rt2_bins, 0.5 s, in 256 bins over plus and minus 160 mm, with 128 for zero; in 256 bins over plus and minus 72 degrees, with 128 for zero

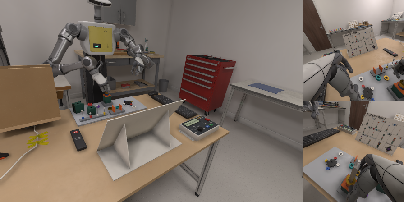R 563 -137 130, -23 30 -93, 97 17 -18, 23, tips 15 23 122, 17 78 124, 7 47 80, -11 44 71. L 597 80 244, 0 -41 -91, -100 0 0, 22, tips 15 -24 122, 17 -77 123, 7 -47 80, -11 -43 71. Base. Camera 1585 -525 557, -70 58 -42, 60 80 10

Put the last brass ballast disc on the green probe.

0 138 99 136 127 126 142 199 128 128 128 128 128 128 128 128 128 128 128 128 128 128 128 128 128 128 200 128 128 128 128 128 128 128 128 128 128 128 128 128 128 128
